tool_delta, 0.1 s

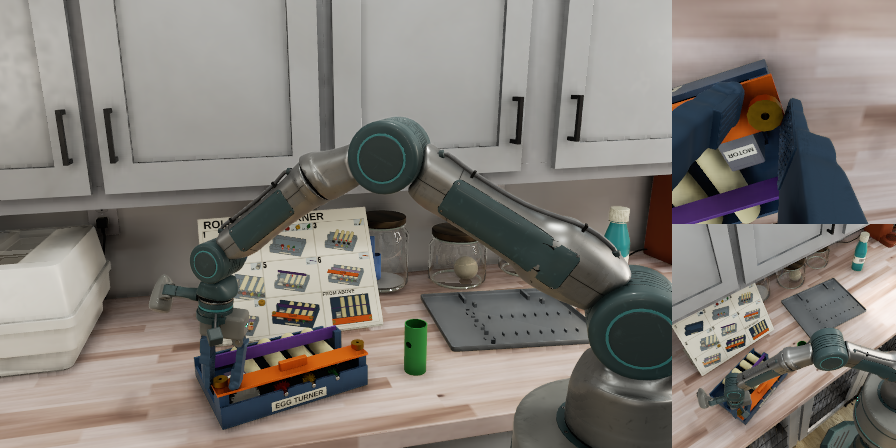R -249 553 911, -12 99 1, -99 -12 9, 35. Base. Camera 648, -1 26 97, 100 2 0

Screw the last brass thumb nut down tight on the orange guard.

R508498500500508443500 B500500500
